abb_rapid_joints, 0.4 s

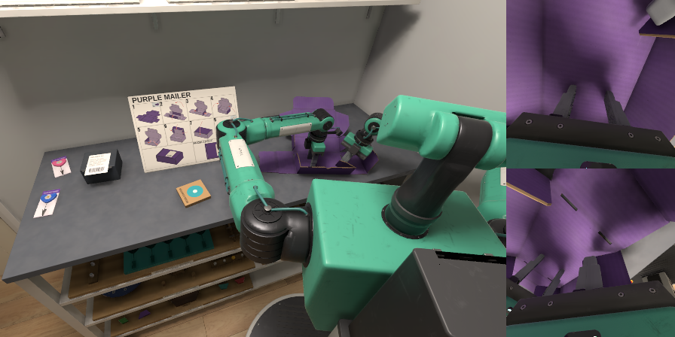R joints 94 34 -99 97 -79 66 -89, 600 -70 45, 1 33 -95, -51 -81 -28, 0. L joints 85 21 -90 86 85 -88 -18, 628 53 15, 0 0 -100, -99 -13 0, 48. Torso joints 508. Base. Camera -259 271 747, 74 3 -67, 8 -100 4
T_ROB_R: MoveAbsJ [93.7,34.0,-98.8,97.5,-78.9,65.9,-88.9], vmax, fine, tool0;
T_ROB_R: g_MoveTo 0.0;
T_ROB_L: MoveAbsJ [85.4,21.4,-89.8,85.9,85.4,-88.2,-18.0], vmax, fine, tool0;
T_ROB_L: g_MoveTo 48.1;
Set_torso [508.4];
Set_base [0.0,0.0,0.0];

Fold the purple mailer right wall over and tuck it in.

T_ROB_R: MoveAbsJ [93.3,34.0,-99.7,99.7,-77.0,64.5,-81.2], vmax, fine, tool0;
T_ROB_L: MoveAbsJ [84.5,21.2,-90.7,85.8,84.7,-86.8,-17.6], vmax, fine, tool0;
T_ROB_L: g_MoveTo 48.4;
Set_base [0.0,0.2,0.0];
